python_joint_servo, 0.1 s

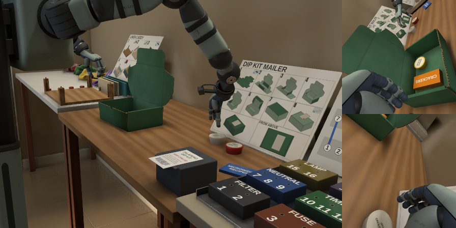R joints 115 42 1 82 -23 -31 -87, 509 -344 884, 1 0 -100, 50 87 0, 78, tips 13 -6 104, 18 84 105, 3 85 105, -11 85 102. L joints 53 97 118 135 37 -9 -104, 356 257 981, 8 -11 -99, -57 81 -13, 20, tips 13 -23 104, 17 -55 105, 3 -56 106, -11 -56 102. Torso joints 785. Base. Camera -296 -1170 1198, 58 78 -25, 80 -60 0
right.servo_j([2.008, 0.733, 0.013, 1.424, -0.405, -0.533, -1.520])
right.gripper.move(0.078)
right.move_thumb(0.013, -0.006, 0.104)
right.move_index(0.018, 0.084, 0.105)
right.move_middle(0.003, 0.085, 0.105)
right.move_ring(-0.011, 0.085, 0.102)
left.servo_j([0.919, 1.694, 2.062, 2.349, 0.654, -0.152, -1.817])
left.gripper.move(0.020)
left.move_thumb(0.013, -0.023, 0.104)
left.move_index(0.017, -0.055, 0.105)
left.move_middle(0.003, -0.056, 0.106)
left.move_ring(-0.011, -0.056, 0.102)
torso.move(0.785)
base.move(0.000, 0.000, 0.000)

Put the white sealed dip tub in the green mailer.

right.servo_j([1.913, 0.711, 0.070, 1.352, -0.417, -0.526, -1.499])
left.servo_j([0.919, 1.692, 2.062, 2.348, 0.655, -0.152, -1.817])
left.move_thumb(0.013, -0.023, 0.105)
